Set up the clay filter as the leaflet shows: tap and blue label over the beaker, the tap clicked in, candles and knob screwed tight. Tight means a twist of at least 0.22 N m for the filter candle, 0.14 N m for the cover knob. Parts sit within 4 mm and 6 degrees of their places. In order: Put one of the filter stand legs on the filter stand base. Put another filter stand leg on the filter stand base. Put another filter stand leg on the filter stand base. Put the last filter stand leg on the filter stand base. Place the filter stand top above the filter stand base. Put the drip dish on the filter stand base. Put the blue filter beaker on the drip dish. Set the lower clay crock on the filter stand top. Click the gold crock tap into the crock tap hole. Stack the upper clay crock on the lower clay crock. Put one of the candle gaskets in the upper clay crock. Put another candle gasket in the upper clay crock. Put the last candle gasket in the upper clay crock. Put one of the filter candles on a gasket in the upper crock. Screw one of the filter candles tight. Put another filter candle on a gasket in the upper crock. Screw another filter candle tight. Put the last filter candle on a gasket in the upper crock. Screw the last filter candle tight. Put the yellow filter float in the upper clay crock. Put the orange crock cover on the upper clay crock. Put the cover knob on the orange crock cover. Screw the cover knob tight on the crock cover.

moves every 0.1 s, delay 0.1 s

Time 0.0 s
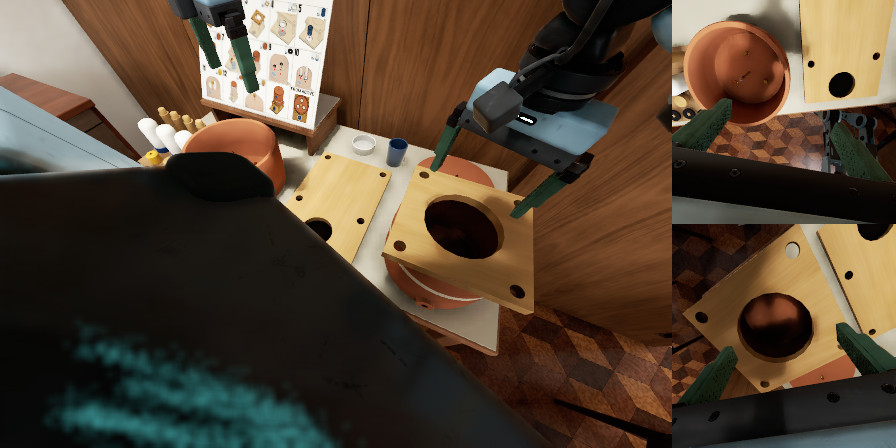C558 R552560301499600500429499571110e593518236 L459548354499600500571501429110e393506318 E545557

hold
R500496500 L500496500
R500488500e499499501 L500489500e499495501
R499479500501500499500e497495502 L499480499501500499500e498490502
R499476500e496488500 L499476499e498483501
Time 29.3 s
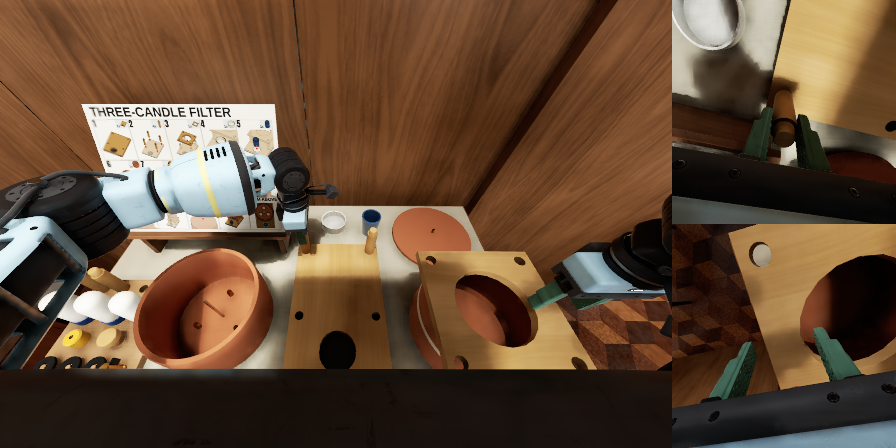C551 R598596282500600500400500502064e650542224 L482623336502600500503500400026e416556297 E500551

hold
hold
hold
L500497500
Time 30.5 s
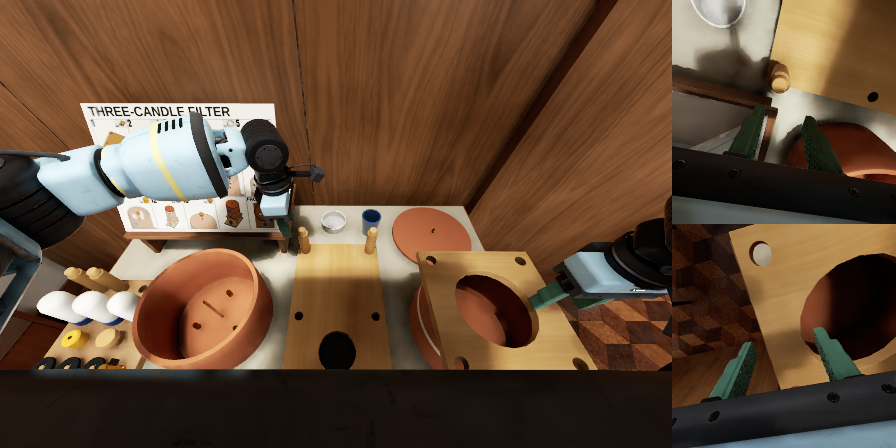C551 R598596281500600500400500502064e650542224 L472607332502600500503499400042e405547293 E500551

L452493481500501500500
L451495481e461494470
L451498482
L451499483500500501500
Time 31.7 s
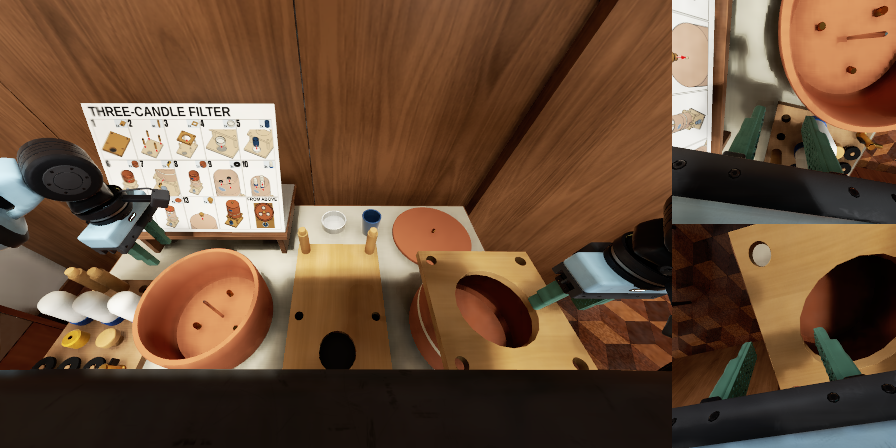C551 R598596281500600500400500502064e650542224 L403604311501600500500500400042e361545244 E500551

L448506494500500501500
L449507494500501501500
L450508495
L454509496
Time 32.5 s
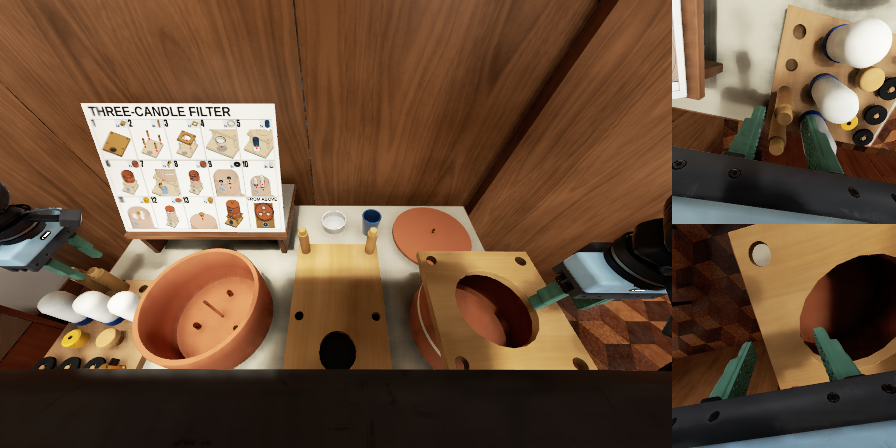C551 R598596281500600500400500502064e650542224 L367611308500600500499500400042e358545232 E500551

hold
hold
hold
L500508500
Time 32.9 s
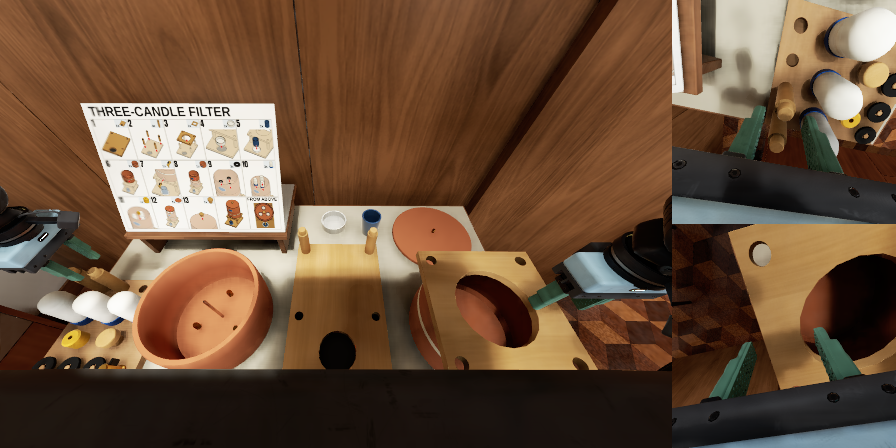C551 R598596281500600500400500502064e650542224 L366611307500600500499500400042e358545231 E500551

L501516500
L501521499
L500522499
L499518500
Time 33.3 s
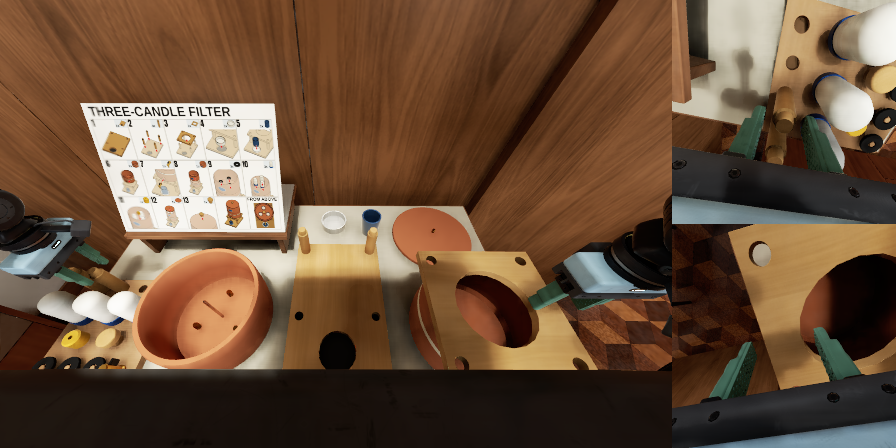C551 R598596281500600500400500502064e650542224 L367618307500600500499500400042e358546232 E500551

L500513500
L500507500
L500502500
hold
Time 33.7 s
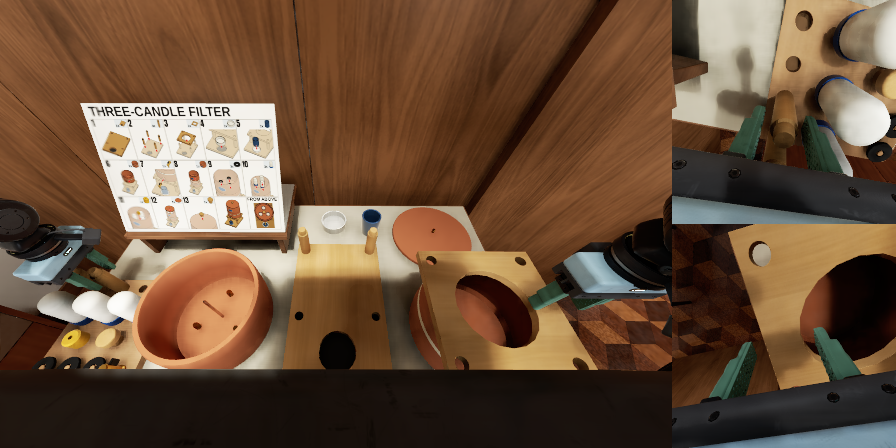C551 R598596281500600500400500502064e650542224 L366623307500600500499500400042e359547233 E500551

L500499500500500500473
L500500500
hold
hold
L500499500
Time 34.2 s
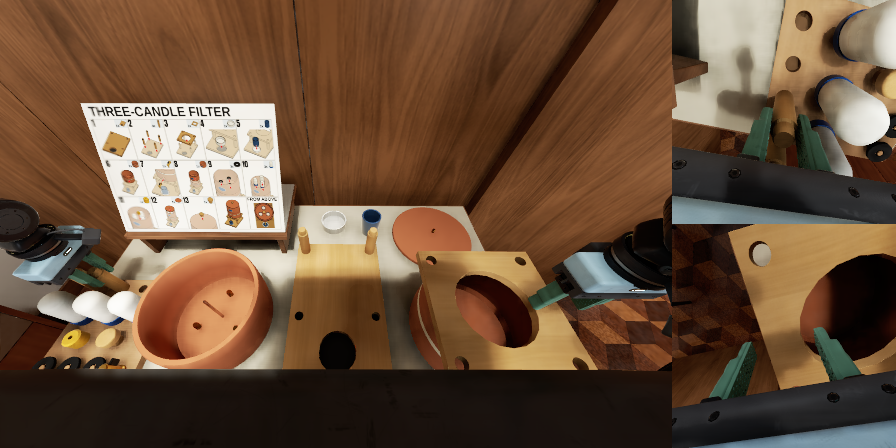C551 R598596281500600500400500502064e650542224 L366623307500600500499500400026e359547233 E500551

L500492500
L502483500
L508474499
L516468498
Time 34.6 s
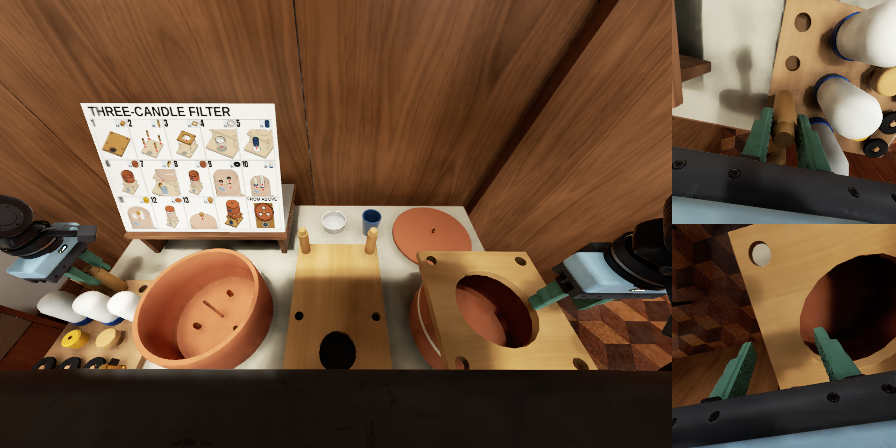C551 R598596281500600500400500502064e650542224 L367619307500600500499500400026e359546233 E500551

L526465497
L535465496
L540465496
L542466496e501494510
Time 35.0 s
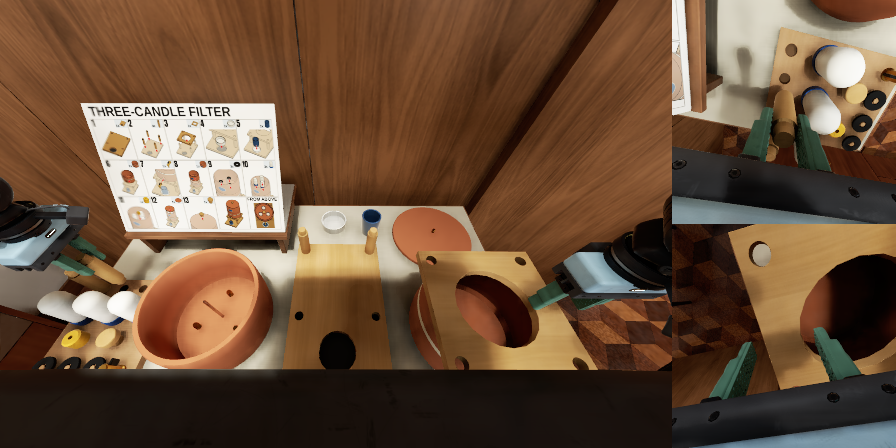C551 R598596281500600500400500502064e650542224 L380603306500600501499501400026e358544232 E500551

L543467495499499499500e501493513
L543468495e503493516
L545473495e504495520
L548479495e506494524
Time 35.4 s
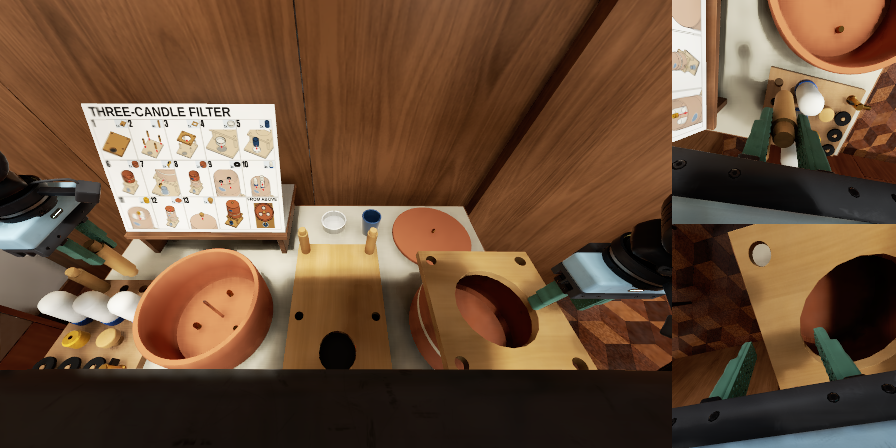C551 R598596281500600500400500502064e650542224 L399588304500600501500501400026e360541239 E500551

L551488494e508495528
L553495494e511495532
L554499494
L554499495500499499500
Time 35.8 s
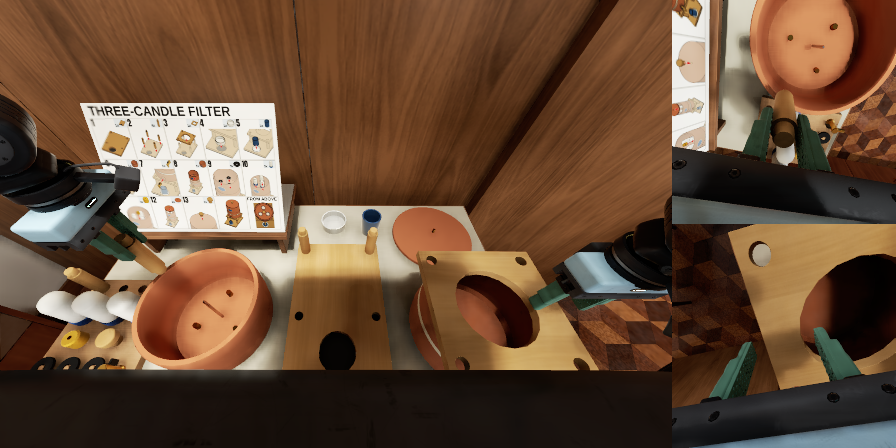C551 R598596281500600500400500502064e650542224 L419583301500600501500501400026e363539249 E500551

L554500494
L555500493
L555500494e530494542
L554501494e535493541
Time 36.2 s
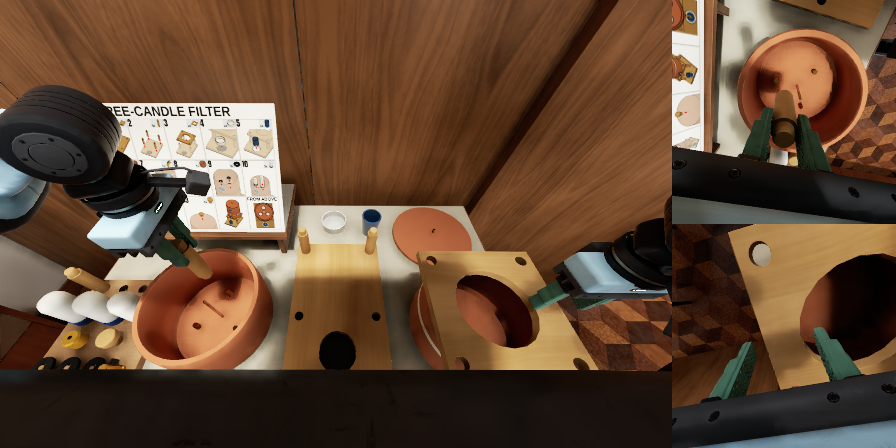C551 R598596281500600500400500502064e650542224 L443583299500600501501501400026e373537267 E500551

L553502494e539494539
L553505494500499499500e543498537
L552511495e543501533
L550517495
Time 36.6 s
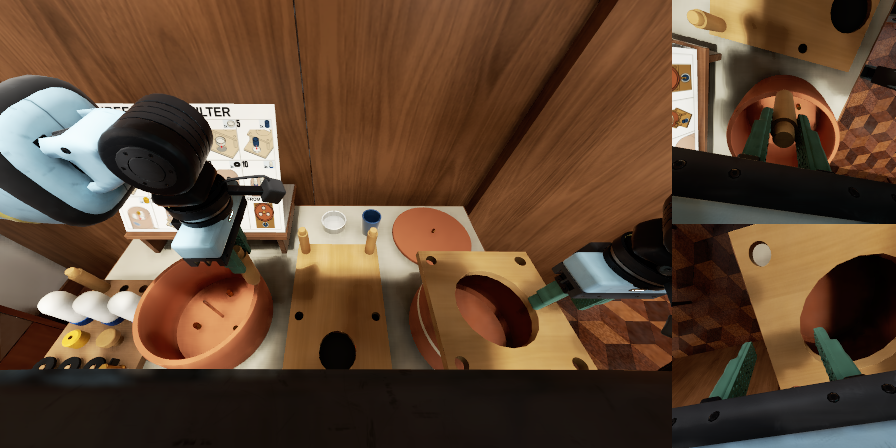C551 R598596281500600500400500502064e650542224 L467584296500600501501501400026e391535285 E500551

L549521495
L548524495
L548525494
L548525495500499499500e549512514
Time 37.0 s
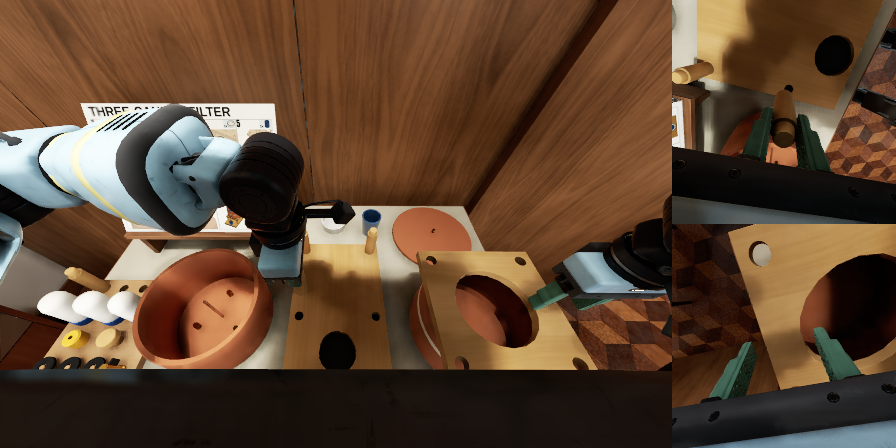C551 R598596281500600500400500502064e650542224 L489594294500600501502501400026e412539296 E500551

L548525495
L548524495
L547524495
L545524496
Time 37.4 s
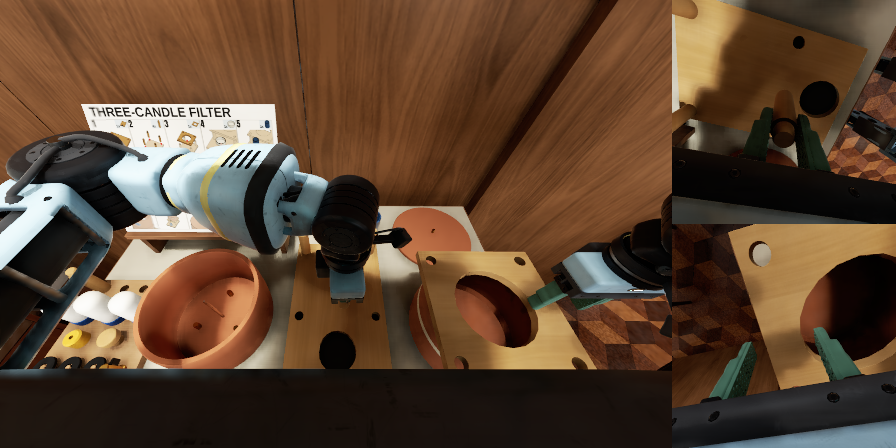C551 R598597281500600500400500502064e650542224 L510605291500600501503501400026e434546301 E500551

L536521497
L525515498
L512508499
hold
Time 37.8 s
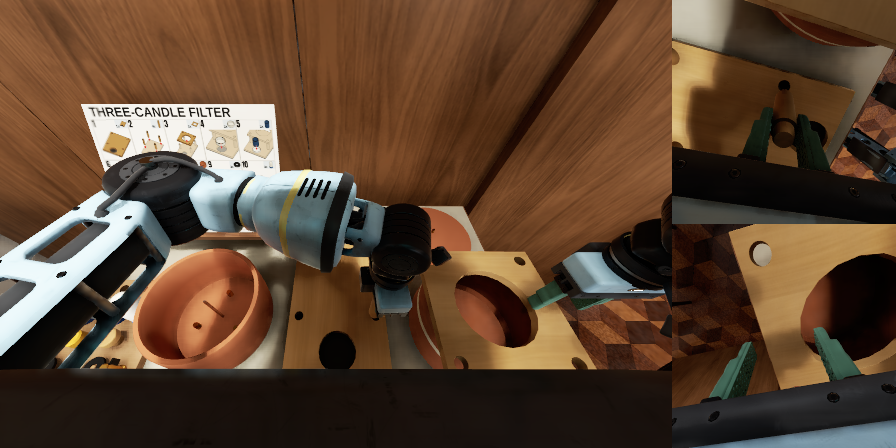C551 R598596281500600500400500502064e650542224 L526614289501600501503501400026e450552301 E500551

L500500501
hold
L500501501
L500504501
